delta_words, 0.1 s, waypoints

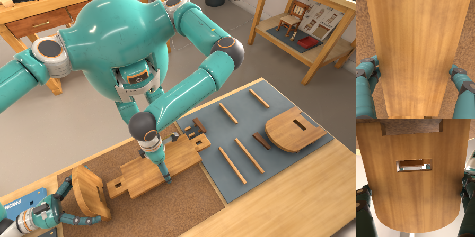R -312 567 136, 88 14 46, -46 -1 89, 126, tips 0 -82 141, 12 81 141, -12 82 141. L -107 597 236, 2 100 -1, 46 -2 -89, 114, tips 0 65 147, 12 -66 147, -12 -65 147. Base. Camera 1445, -6 81 58, 100 8 0

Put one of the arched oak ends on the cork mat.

R right 0 tipaway 0t500532509i500476508m500472509 L up 2 close 15t500465501i500527503m500527503 B500501500
